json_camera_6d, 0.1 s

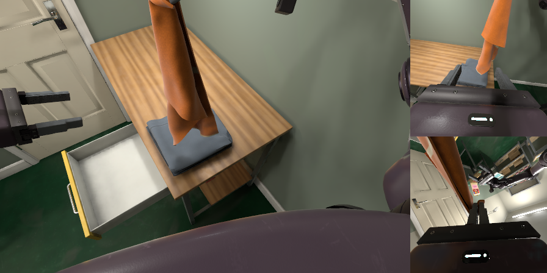R -45 -216 302, -90 36 25, 0 56 -83, 3. L -289 -59 428, 74 -23 63, 59 68 -44, 80. Base. Head -14 57. Camera 1575, 0 -54 -84
{"right": {"position": [-0.045, -0.216, 0.302], "rotation": [0.438, 0.742, 0.507, -0.001, 0.565, -0.825], "gripper": 0.003}, "left": {"position": [-0.289, -0.059, 0.428], "rotation": [0.327, -0.695, -0.640, 0.588, 0.680, -0.438], "gripper": 0.080}, "base": [0.000, 0.000, 0.000], "head": [-0.251, 0.999]}

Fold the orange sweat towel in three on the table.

{"right": {"position": [-0.045, -0.216, 0.302], "rotation": [0.438, 0.742, 0.507, -0.002, 0.565, -0.825], "gripper": 0.003}, "left": {"position": [-0.289, -0.059, 0.428], "rotation": [0.327, -0.695, -0.641, 0.588, 0.680, -0.438], "gripper": 0.080}, "base": [0.000, 0.000, 0.000], "head": [-0.252, 0.998]}
